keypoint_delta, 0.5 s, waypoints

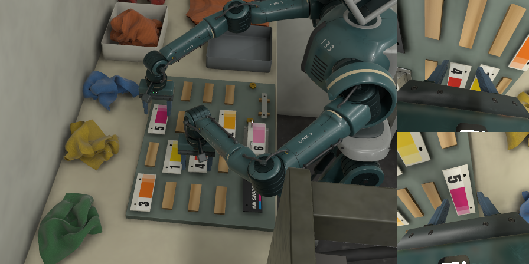R -117 1265 1303, -1 100 1, -100 -1 9, 66. L 15 1268 1064, 0 100 -1, -100 0 7, 66. Base. Camera 1334, 1 72 69, 100 -2 0

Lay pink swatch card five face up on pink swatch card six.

R503533500500500500500500501 L500500500496500500505500500 B500500500
